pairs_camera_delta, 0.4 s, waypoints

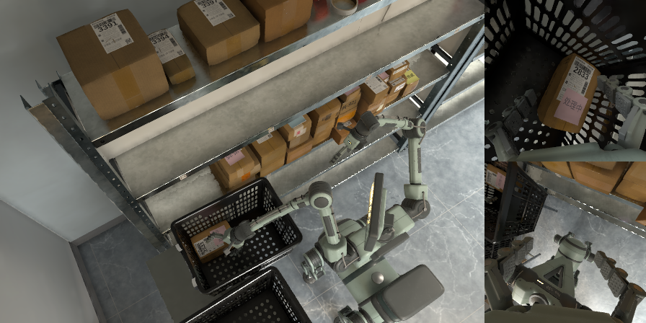R 419 -18 1646, -27 56 78, 70 -44 56, 116. L -105 391 1736, -51 47 73, -82 -51 -25, 116. Camera 2669, -4 -46 -89

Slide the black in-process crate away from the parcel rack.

R: position x=+0 y=+0 z=+0 | L: position x=-41 y=+19 z=-24 rotation rx=-14.9 ry=+9.1 rz=+17.3
